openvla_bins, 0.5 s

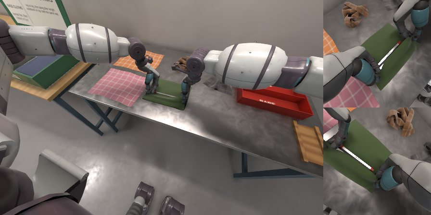R 129 -45 676, -12 90 42, 19 -40 90, 0, tips 20 49 153, 30 67 155, 6 66 154. L -68 -104 714, -14 90 42, -59 26 -76, 8, tips 22 -44 153, 30 -71 154, 6 -73 154. Base. Head 24 57. Camera 584, 0 -54 -84

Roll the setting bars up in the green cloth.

136 127 125 128 128 128 46 129 118 128 128 137 128 128 136 128 125 123 124 128 128 128 44 128 132 128 128 123 128 128 124 128 128 128 128 128 128
